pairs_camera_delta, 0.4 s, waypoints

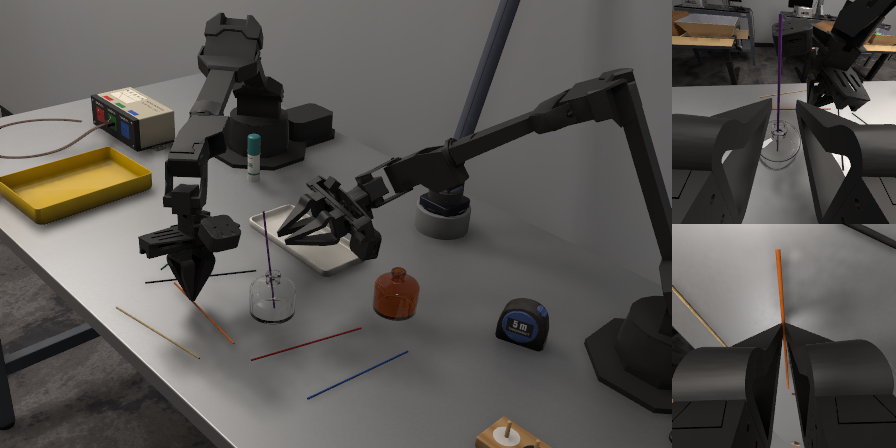R -219 106 1222, -1 95 30, 78 -18 60, 2. L -70 18 1183, -83 46 -30, -52 -47 71, 22. Camera 729, 6 -87 -49

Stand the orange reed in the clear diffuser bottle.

R: position x=-51 y=-76 z=+21 rotation rx=+1.1 ry=-18.7 rz=+13.1 grip=-2 | L: position x=+54 y=-43 z=-24 rotation rx=+1.0 ry=+11.3 rz=+3.3 grip=+37
